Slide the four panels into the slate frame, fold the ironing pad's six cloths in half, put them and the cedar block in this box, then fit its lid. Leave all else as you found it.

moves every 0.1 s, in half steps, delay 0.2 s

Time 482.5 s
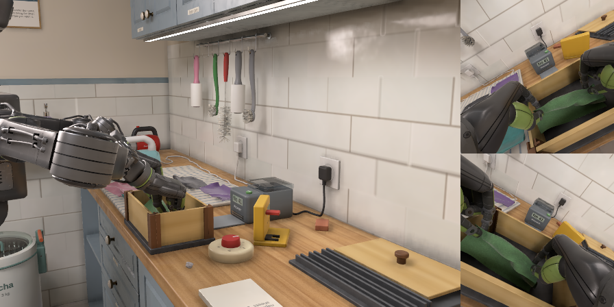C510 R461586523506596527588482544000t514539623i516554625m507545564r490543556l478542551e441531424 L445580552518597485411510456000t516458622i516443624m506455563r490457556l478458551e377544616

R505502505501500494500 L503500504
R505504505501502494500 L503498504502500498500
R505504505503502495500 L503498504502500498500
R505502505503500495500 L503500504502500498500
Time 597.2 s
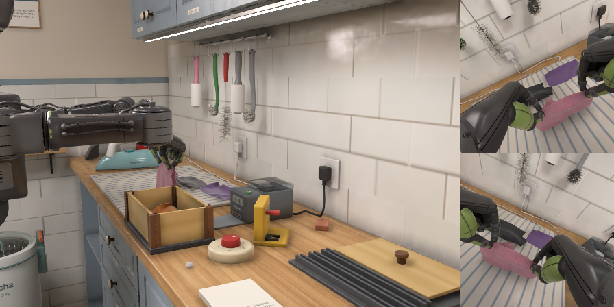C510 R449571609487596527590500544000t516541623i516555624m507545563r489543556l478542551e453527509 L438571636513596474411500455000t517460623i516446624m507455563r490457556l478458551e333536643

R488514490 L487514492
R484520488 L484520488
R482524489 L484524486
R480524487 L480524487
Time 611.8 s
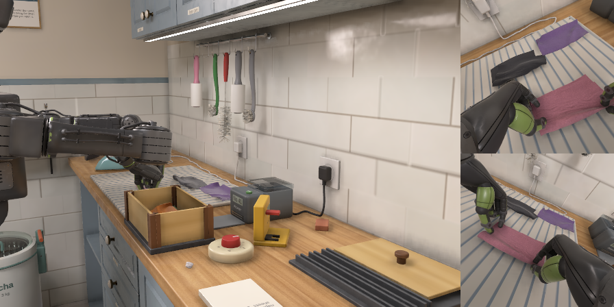C510 R431592599487596527590500544000t516541623i516555624m507545563r489543556l478542551e452539509 L427592636485590459415467458014t515474625i515434625m506456574r490459566l479461560e337541641

hold
L500498498
L500496498
L497492496i500495501
L497486494
L495480495502500500500t500499500
L493482493503500495500i500501500
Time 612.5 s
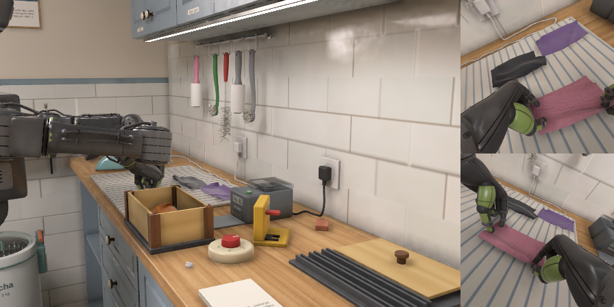C510 R431592599487596527590500544000t516541623i516555624m507545563r489543556l478542551e452539508 L427590636485590459415467458017t515474625i515430626m506456574r490459566l479461560e337541642

L490486489505500491500i500504500
L488492488507500491500i500504499
L488494490508500489500
L488494490506500489500
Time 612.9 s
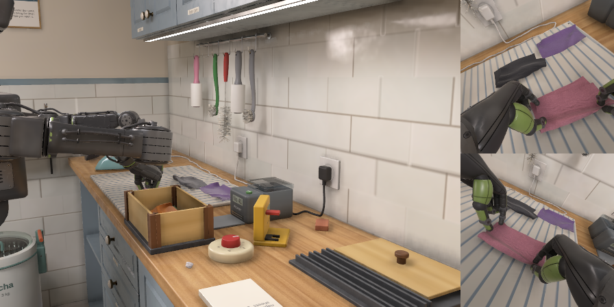C510 R431592599487596527590500544000t516541623i516555624m507545563r489543556l478542551e452539508 L426588635489592462414472457015t515473625i515431626m506456574r490459566l479461560e332540643

L490492487506500489500t500499500i500501500
L488492488508502489500
L488494488508502489500
L486498488506500489500
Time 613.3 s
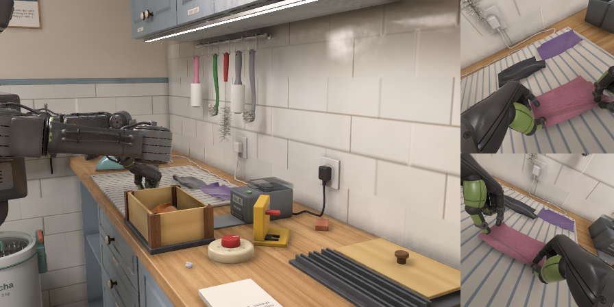C510 R431592599487596527590500544000t516541623i516555624m507545563r489543556l478542551e452539508 L423587633497595468412483456013t515473625i515434625m506456574r490459566l479461560e326540643

L484500486506500489500
L482500487504500489500
L484502488504500489500
L488500490
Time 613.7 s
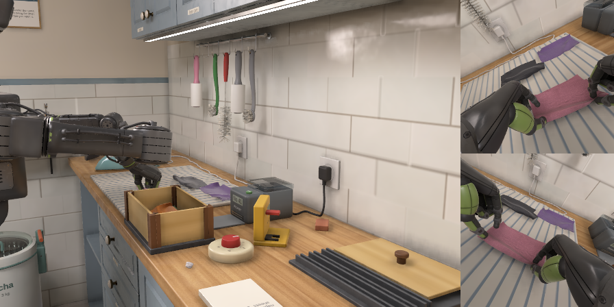C510 R431592599487596527590500544000t516541623i516555624m507545563r489543556l478542551e452539508 L421587631505596472411492456013t515473625i515434625m506456574r490459566l479461560e319541644

L491500491501500496500
L495500495501500496500
hold
hold
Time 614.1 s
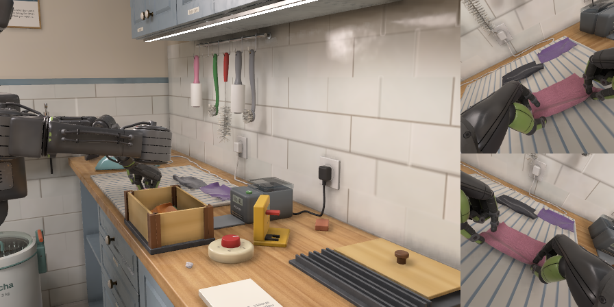C510 R431592599487596527590500544000t516541623i516555624m507545563r489543556l478542551e452539508 L419588630510596474411497455013t515473625i515434625m506456574r490459566l479461560e315541644

L500500498
L500504498t500501500i500499500
L500508500
L500512500502500500500
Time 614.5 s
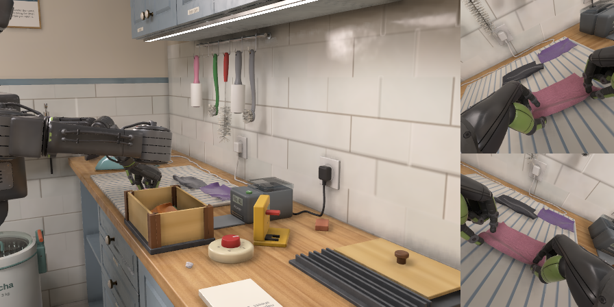C510 R431592599487596527590500544000t516541623i516555624m507545563r489543556l478542551e452539508 L419589630510596474410497455013t515473625i515434625m506456574r490459566l479461560e315542643

L500514500
L500512500
L500508500
L500506498
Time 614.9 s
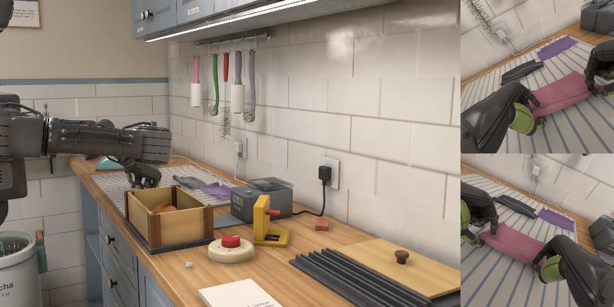C510 R431592599487596527590500544000t516541623i516555624m507545563r489543556l478542551e452539508 L419592631510596475411498455014t515474625i515433625m506456574r490459566l479461560e315543643

L500502498
hold
L500498498
hold
Li499500500
L499500496
L499502496
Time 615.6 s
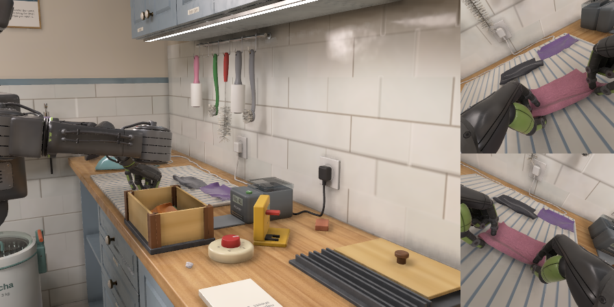C510 R431592599487596527590500544000t516541623i516555624m507545563r489543556l478542551e452539508 L419593631510596475410498455014t515474625i515434625m506456574r490459566l479461560e315543643

L500502498
L500502498500500502500
Li500498501
L498504498
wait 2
Lt500498500i500501500
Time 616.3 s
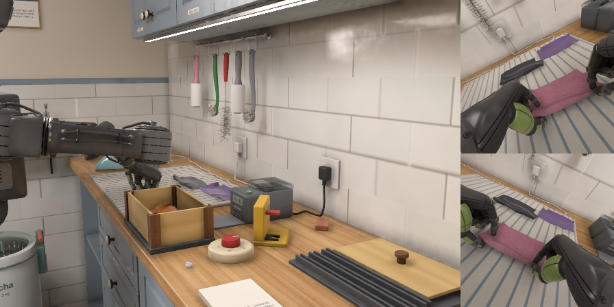C510 R431592599487596527590500544000t516541623i516555624m507545563r489543556l478542551e452539508 L419593631510596475410498456013t515474625i515434626m506456574r490459566l479461560e316543643

L497504496i499500500
Li500501500
L495504495t500493498i501507498m500500499l500500499
L493504495t501487496i502513496m500500497r500500497l500500497
L493502495t501484495i502517495l501500497
L495500495m500500497r500500497
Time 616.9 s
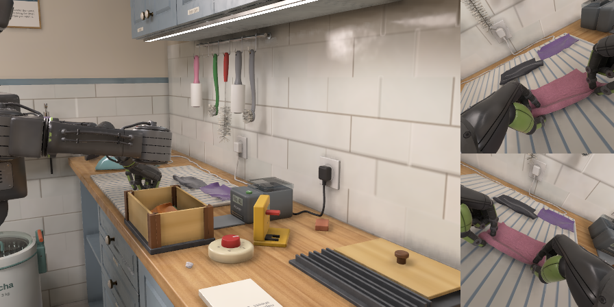C510 R431592599487596527590500544000t516541623i516555624m507545563r489543556l478542551e452539508 L419593631510596475410498455002t516466623i516441624m506456573r490460565l478461558e315543643

L495500495m500500497r500500497l501499498
L495500495t501491497i501508497m500500497l500500498
L497502494m500500497r500500497l500500498
L497502494t501491497i502509497m500500497r500500497l500500498
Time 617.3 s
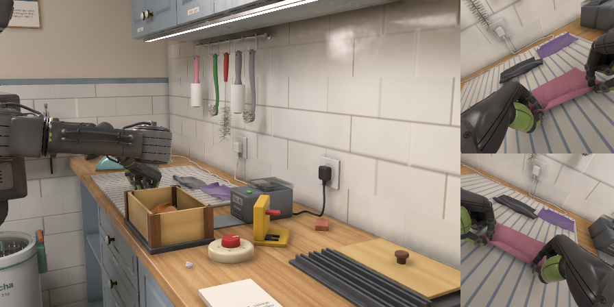C510 R431592599487596527590500544000t516541623i516555624m507545563r489543556l478542551e452539508 L418594631510596475410498455000t516461622i517446623m507456568r490460561l479460555e315543643

L495502495t501490497m500500497l500499498
Lm500500497r500499498l500499498
Li501510496m500500497r500499498l500499498
Li501511496m500499498
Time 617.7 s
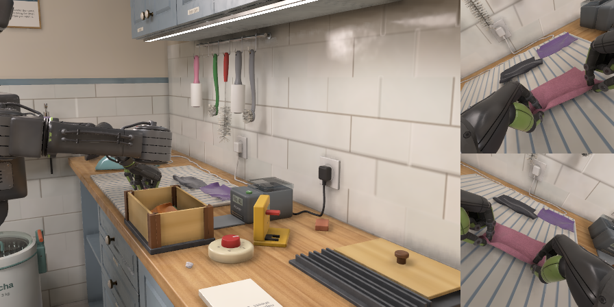C510 R431592599487596527590500544000t516541623i516555624m507545563r489543556l478542551e452539508 L417594630510596475410498455000t516461622i517445623m507456565r490459558l479459553e314543643

Lr499499499l500499499
L497504496
Lt501489496r500499499
Lr500498499
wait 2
R500492498 L497498496
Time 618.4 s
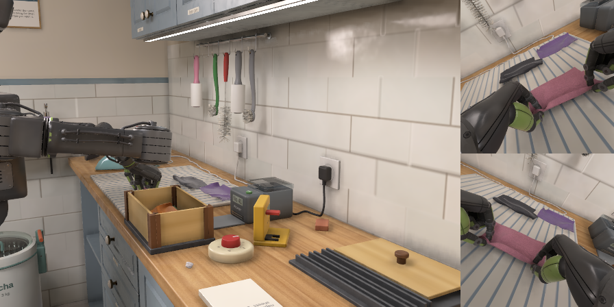C510 R431592599487596527590500544000t516541623i516555624m507545563r489543556l478542551e452539508 L417594630510596475410498456000t516461622i517445623m507455563r490457556l478458551e314543643

R502486500 L499490496
R504476499 L504478497502500500500
R506468501500500498500 L506464499i502511496
R510462500 L508456499
R510458500 L510450498
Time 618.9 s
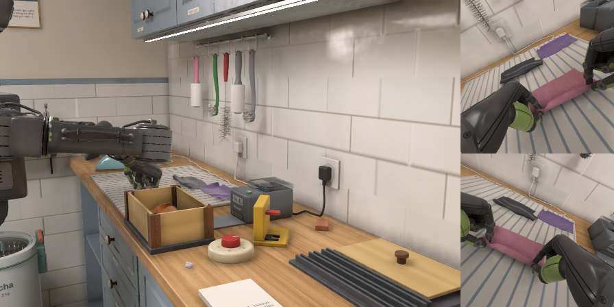C510 R431588600487596527590500544000t516541623i516555624m507545563r489543556l478542551e453536509 L418591630510596476410498455000t516461622i517446623m507455563r490457556l478458551e315542643

R514454500498500500500 L510448498
R514452502498500498500 L512448500502500498500i502511496
R514452502 L512448500
R512452500 L512448498t501488496
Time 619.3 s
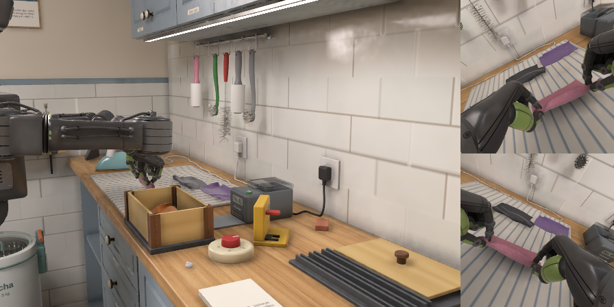C510 R435578601488596525590499544000t516541623i516555624m507545563r489543556l478542551e453531508 L420579631511597476410499456000t516461622i517446624m507455563r490457556l478458551e317539644

R513454492498500500500 L511450492500500502500
R514454488 L512454486i502512495
R513456480 L513456478t501487496
R512458472 L512456472502500500500i501512495e524482500
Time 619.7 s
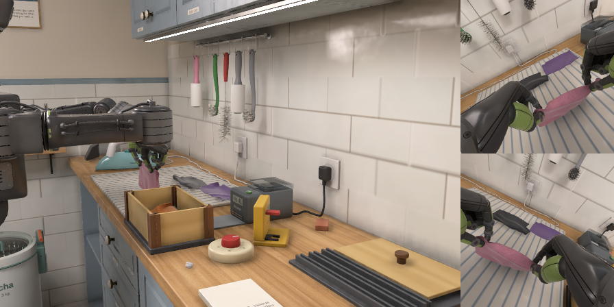C510 R438568600489596525590499544000t516541623i516555624m507545563r489543556l478542551e454525507 L423569630510597476410498456000t516461623i518446624m507455563r490457556l478458551e321536644

R511460468 L511458468e522480500
R511458468 L511458468i501513495
R509460468 L511460468
R511458470 L509460470
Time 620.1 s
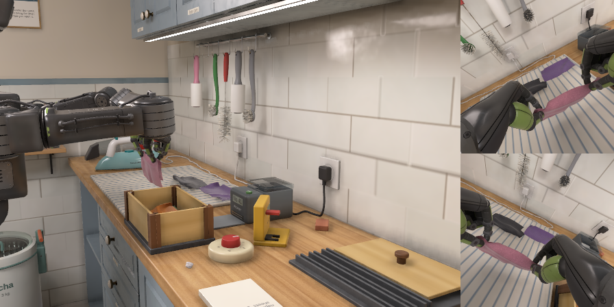C510 R440561595489596525590499544000t516541623i516555624m507545563r489543556l478542551e456520501 L425561625510597477410499456000t515460623i516446624m507455563r490457556l478458551e326532644

R510466472 L510464472t502487495
R508470476 L508468476i503514495
R505476481 L505478481
R502484488 L502484488t501486495
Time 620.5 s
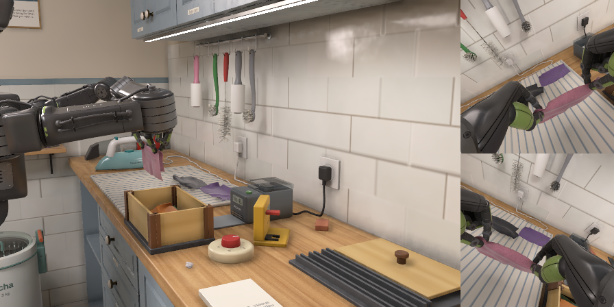C510 R443552589489596525590499544000t516541623i516555624m507545563r489543556l478542551e457517496 L428553618510597477410499456000t515461623i517446624m507455563r490457556l478458551e331529644

R501492494 Li501514494
Lt501485495
L500498498
hold
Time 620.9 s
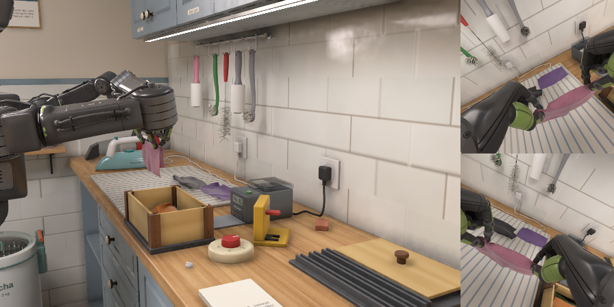C510 R443550587489596525590499544000t516541623i516555624m507545563r489543556l478542551e457516494 L428551617510597477410499456000t516461623i518446625m507455563r490457556l478458551e333529644

hold
Lt501485494i501515494
hold
hold
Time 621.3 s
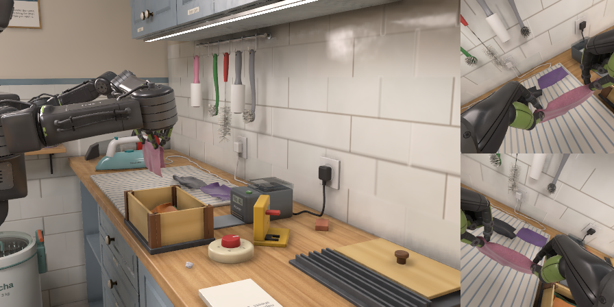C510 R443550587489596525590499544000t516541623i516555624m507545563r489543556l478542551e457516494 L428551617510597477410499456000t515461624i517446625m507455563r490457556l478458551e333528644

hold
hold
Lt502484494
hold
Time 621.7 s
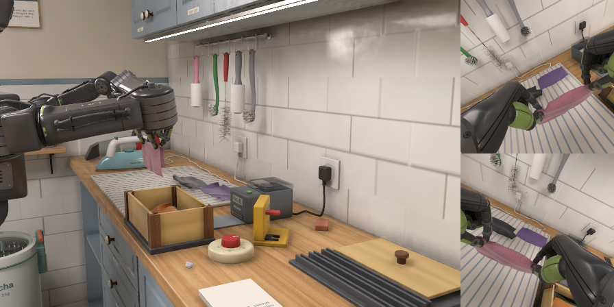C510 R443550587489596525590499544000t516541623i516555624m507545563r489543556l478542551e457516494 L428551617510597477410499456000t515461624i516446625m507455563r490457556l478458551e333528644

hold
hold
hold
hold
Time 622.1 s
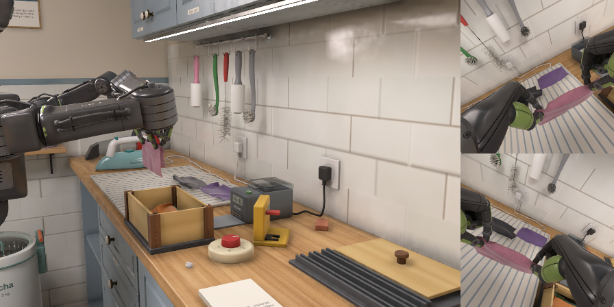C510 R443550587489596525590499544000t516541623i516555624m507545563r489543556l478542551e457516494 L428551617510597477410499456000t515461624i516446625m507455563r490457556l478458551e333529644

hold
hold
hold
R502496489 L502496489
R505494481 L505494483
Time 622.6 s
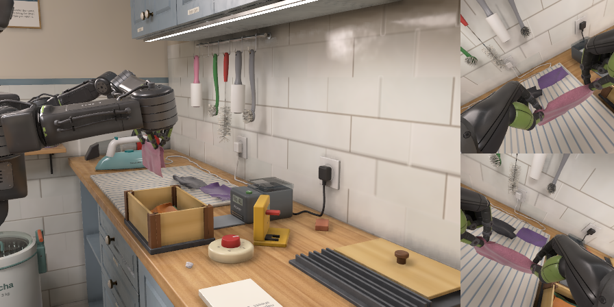C510 R443550587489596525590499544000t516541623i516555624m507545563r489543556l478542551e457516494 L428551617510597477410499456000t515461624i516446625m507455563r490457556l478458551e333529644

R509492470 L510492472
R512490462 L512490462
R517488453498500500500 L516486451
R518486447 L520484446
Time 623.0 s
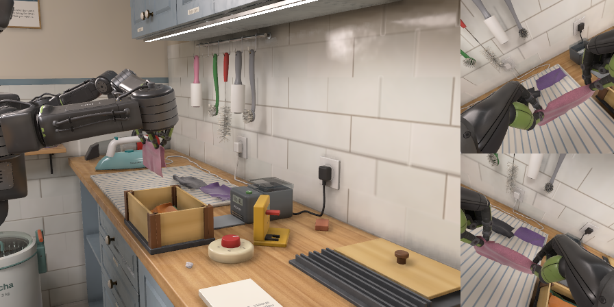C510 R445549582489596525590499544000t516541623i516555624m507545563r489543556l478542551e458516489 L430550612510597477410499456000t515461624i516446625m507455563r490457556l478458551e337528643

R519486444 L519484444e541482487
R519486444 L519486444
R519486442 L519484444498500498500
R519486444 L520484446
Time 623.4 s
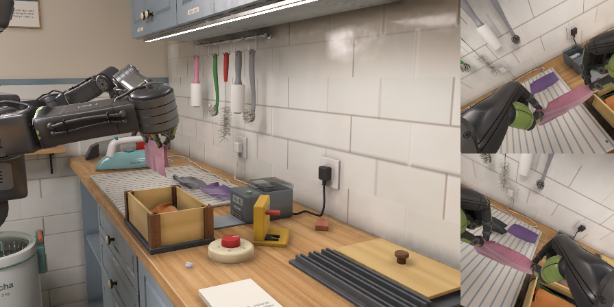C510 R450546569489596524590500544000t516541623i516555624m507545563r489543556l478542551e459516477 L435547599510597477410498456000t515461624i516446625m507455563r490457556l478458551e346525640

R519490444498500502500 L519488444
R520494446 L519492444
R520496446 L520496446
R521498444 L520498446500500500500
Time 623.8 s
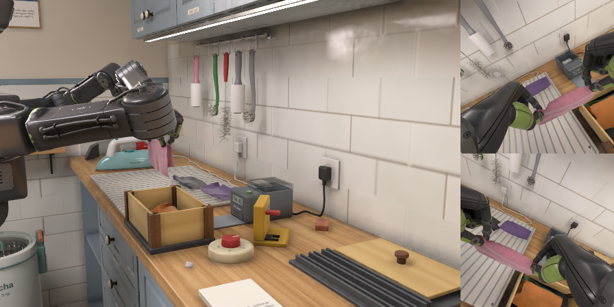C510 R454545558488596524590501544000t516541623i516555624m507545563r489543556l478542551e459517464 L440545588510597476410498456000t515461624i516446625m507455563r490457556l478458551e355523636

R521498444 L519498444
R520498446 L519496444
R520498446498500502500 L520496446500500500500
R520498446 L518498447e539486467
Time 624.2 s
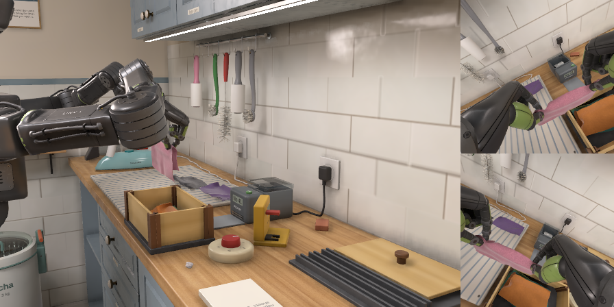C510 R459545546488596524590501544000t516541623i516555624m507545563r489543556l478542551e456519451 L444545576510597476410498456000t515461624i516446625m507455563r490457556l478458551e365521629

R520496448 L518500447498500502500
R520496446 L518498447
R520500446 L518500447
R518504450 L518502449
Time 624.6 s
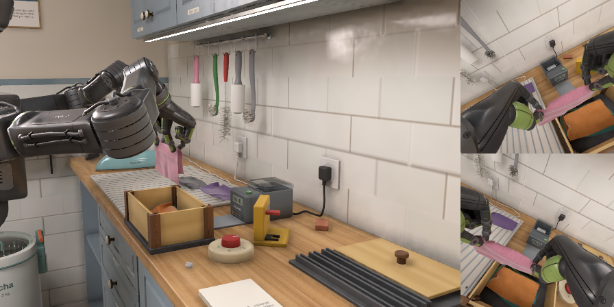C510 R465545533487596523590502544000t516541623i516555624m507545563r489543556l478542551e451521439 L450545562508597475410496456000t515461624i516446625m507455563r490457556l478458551e374519622

R518514459498500502500 L515516455
R517526467 L510530464498500500500
R513538478 L506542477
R508542489 L504548485
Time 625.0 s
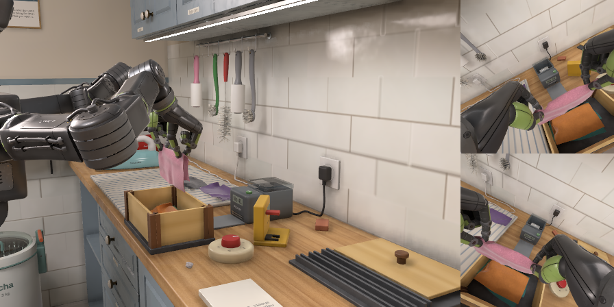C510 R469548524486596522590503544000t516541623i516555624m507545563r489543556l478542551e446524430 L453549554508597475411496456000t515461624i516446625m507455563r490457556l478458551e380520615

R504540497498500500500 L501546494500500502500e505520495
R500534502 L498540500e502518500
R500524502500500500500 L498530502e498514502
R498516502e498504498 L498518500
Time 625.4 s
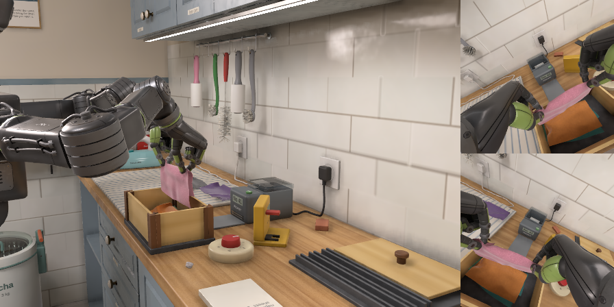C510 R471557523485596522590504544000t516541623i516555624m507545563r489543556l478542551e444525427 L454559552507597475411495456000t515461624i516446625m507455563r490457556l478458551e381525614

L496508501498500500500
hold
hold
hold
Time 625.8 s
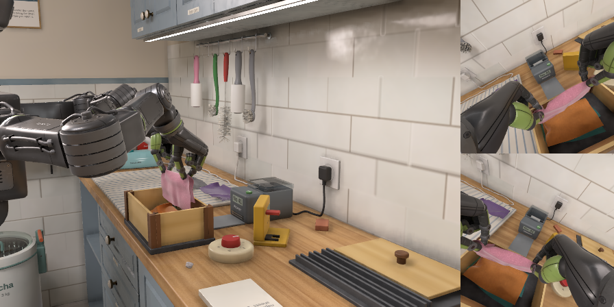C510 R471560523485596522590504544000t516541623i516555624m507545563r489543556l478542551e444526427 L454562552507596474410494456000t515461624i516446625m507455563r490457556l478458551e381526614

R498498500
hold
R496498501
R494496503 L494498503
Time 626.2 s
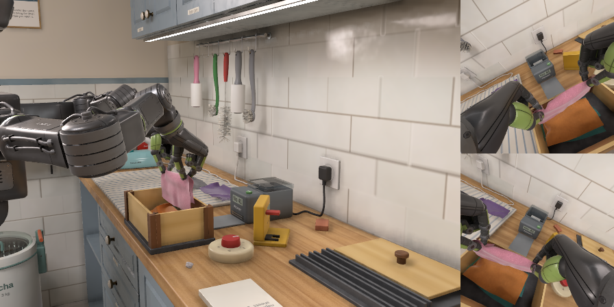C510 R471560523485596522590504544000t516541623i516555624m507545563r489543556l478542551e444526427 L454562552507596474411494456000t515461624i516446625m507455563r490457556l478458551e381526614

hold
L496498503
hold
hold
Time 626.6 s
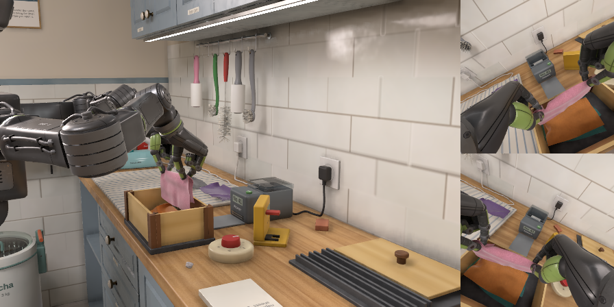C510 R471560524485596522590504544000t516541623i516555624m507545563r489543556l478542551e444526427 L454562552507596474411494456000t515461624i516446625m507455563r490457556l478458551e381526615

hold
hold
R496500501
R496502501500500502500 L498500502
R494506501 L498504502
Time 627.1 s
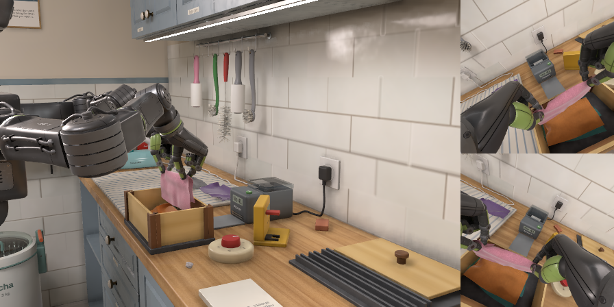C510 R471560524485596522590504544000t516541623i516555624m507545563r489543556l478542551e444526427 L454562552507596474410494456000t515461624i516446625m507455563r490457556l478458551e381526615

R494508499498500500500 L501506504
R492508499498500500500 L501506504500500502500
R492506501 L501506504
R494506501500500502500 L498508502
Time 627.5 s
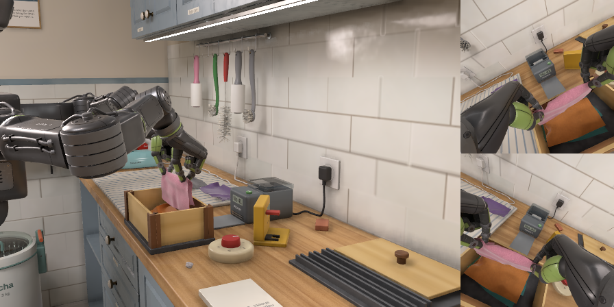C510 R470562523484596521590505544000t516541623i516555624m507545563r489543556l478542551e444526427 L455563553506596474411494456000t515461624i516446625m507455563r490457556l478458551e381527615

R494508499498500502500 L498508502
R494508499 L500506502
R492508499 L500506502
R492508499498500500500 L498506502498500502500
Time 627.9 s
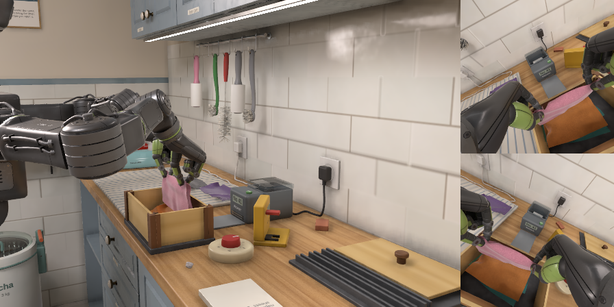C510 R469564523482596520589507544000t516541623i516555624m507545563r489543556l478542551e444527427 L455565553506597474411494456000t515461624i516446625m507455563r490457556l478458551e381528615

R492508499498500502500 L496504501
R492508501 L494504501
R492508499498500502500 L494506501
R492506499 L494504501
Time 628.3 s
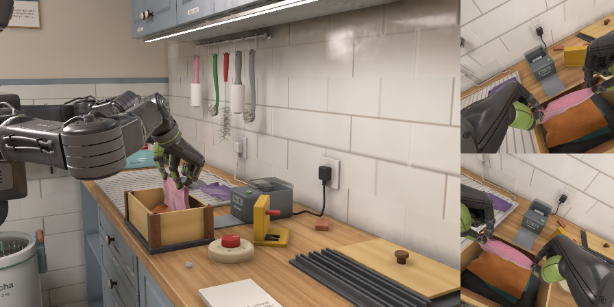C510 R468566523481596520589508544000t516541623i516555624m507545563r489543556l478542551e444527427 L455567553505596474411492456000t515461624i516446625m507455563r490457556l478458551e381529615

R492506499498500500500 L494504499
R492508499498498500500 L492504499500500502500
R492508499496500503500 L492504499
R492508499 L491504497
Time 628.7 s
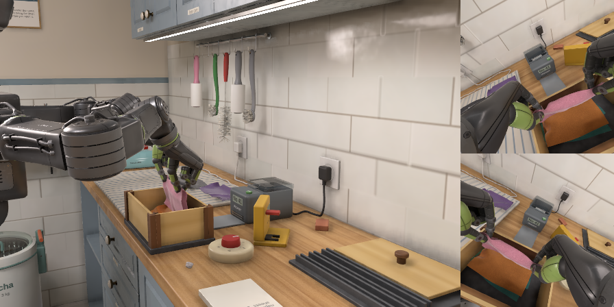C510 R467569523480596518589510545000t516541623i516555624m507545563r489543556l478542551e444528427 L454569553504596474411491456000t515461624i516446625m507455563r490457556l478458551e381530615

R492508499498500502500 L491504497498500500500
R492508499 L492504499
R492506499498500502500 L492504499
R492506499 L492504499500500502500
